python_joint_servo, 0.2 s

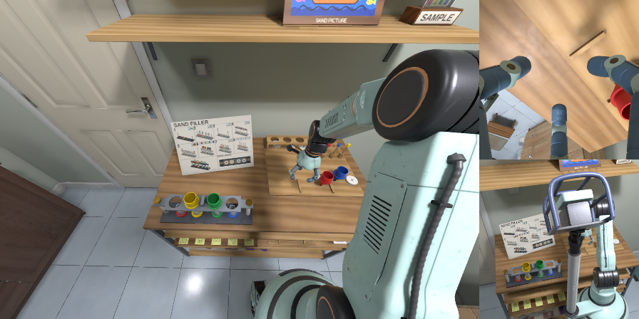R joints 9 28 110 1 38 61, 460 -68 167, 0 1 -100, 33 -94 -1, 63, tips 0 -39 147, 34 20 146, -34 20 146. Torso joints 320. Base. Head 0 50. Camera 45 210 768, 64 0 -76, 0 -100 0
arm.servo_j([0.150, 0.483, 1.925, 0.026, 0.666, 1.060])
arm.gripper.move(0.063)
arm.move_thumb(0.000, -0.039, 0.147)
arm.move_index(0.034, 0.020, 0.146)
arm.move_middle(-0.034, 0.020, 0.146)
torso.move(0.320)
base.move(0.000, 0.000, 0.000)
head.move(0.000, 0.871)

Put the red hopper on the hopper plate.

arm.servo_j([0.265, 0.550, 1.826, 0.036, 0.698, 0.930])
head.move(-0.003, 0.870)
